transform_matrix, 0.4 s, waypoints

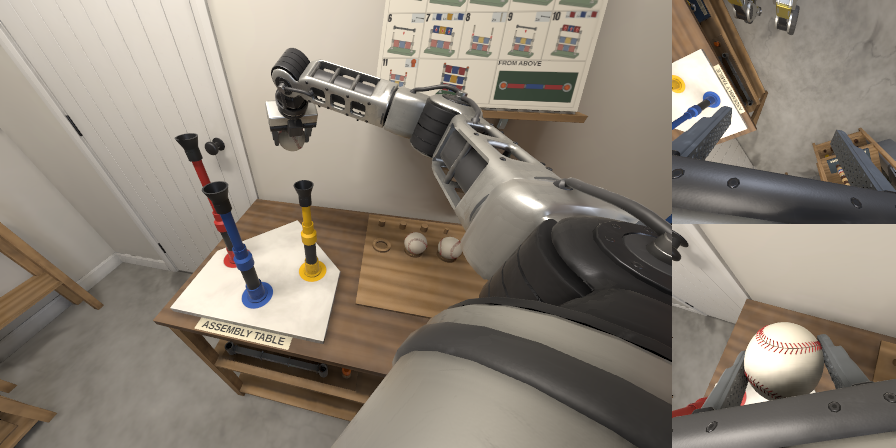R 640 -394 369, 57 -26 -78, -42 -91 0, 72. L 292 177 571, 0 0 -100, 0 100 0, 110. Base. Head -43 40. Camera 102 -58 586, 56 -52 -64, -68 -73 0
right matrix: 0.707 -0.421 0.569 0.640 -0.328 -0.907 -0.263 -0.394 0.627 -0.001 -0.779 0.369; gripper: 0.072
left matrix: -1.000 -0.001 0.000 0.292 -0.001 1.000 0.000 0.177 0.000 0.000 -1.000 0.571; gripper: 0.110
base: 0.000 0.000 0.000
head: -0.751 0.699

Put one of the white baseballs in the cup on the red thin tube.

right matrix: 0.773 -0.139 0.619 0.675 -0.106 -0.990 -0.090 -0.284 0.626 0.004 -0.780 0.465; gripper: 0.062
left matrix: -1.000 -0.002 0.000 0.292 -0.002 1.000 -0.001 0.177 0.000 -0.001 -1.000 0.570
head: -0.749 0.699
